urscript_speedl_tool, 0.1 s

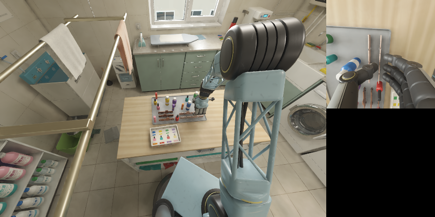R 286 756 537, 0 100 0, 9 0 -100, 12, tips 0 -19 176, 30 16 178, 0 16 178, -30 16 178. Base. Head 31 53. Camera 875, 0 80 60, 100 0 0

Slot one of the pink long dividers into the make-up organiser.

speedl(in_tool([0.004, -0.001, 0.031, 0.00, 0.00, 0.00]), a=5)
rq_move(235)
set_thumb([0.000, 0.000, 0.000])
set_index([0.000, 0.000, 0.000])
set_middle([0.000, 0.000, 0.000])
set_ring([0.000, 0.000, 0.000])
set_base([0.000, 0.000, 0.00])
set_head([0.00, 0.00])
